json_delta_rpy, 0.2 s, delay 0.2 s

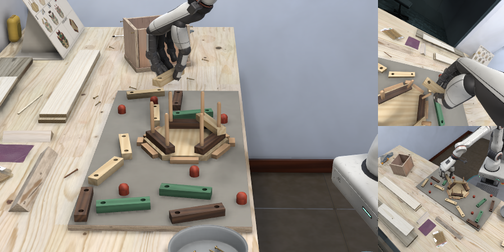R 580 -289 184, 1 -1 -100, 78 -63 1, 23, tips 22 43 177, 30 87 178, 6 86 178, -18 84 173, -39 84 155. Base. Camera 829 1246 736, -18 -89 -42, -98 20 -1

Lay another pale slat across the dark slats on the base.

{"arm": {"position": {"x": 6.2, "y": 7.9, "z": -11.9}, "grip": 0.06, "thumb": {"thumb_x": -0.9, "thumb_y": 1.7, "thumb_z": -1.0}}}
